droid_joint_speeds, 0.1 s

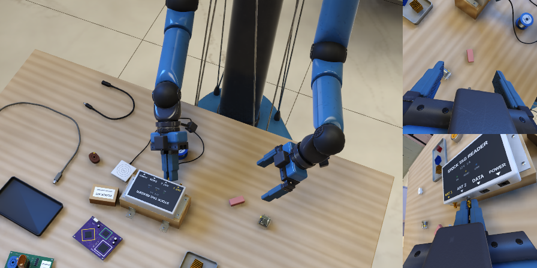R joints -5 -6 92 17 -35 20, 564 -137 59, 77 23 -60, -16 -84 -53, 8. L joints 3 15 89 34 -94 -73, 557 116 125, 15 -56 -82, -97 -25 -1, 94. Torso joints 749. Base. Camera 1398 35 1495, -57 -7 -82, -19 98 5

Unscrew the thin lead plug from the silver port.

[-0.51, 0.11, 0.08, -1.74, -0.57, 0.82, 0.94, 0.00, -0.01, 0.01, 0.00, 0.00, 0.00, 0.00, 0.000, 0.000, 0.000, 0.00]
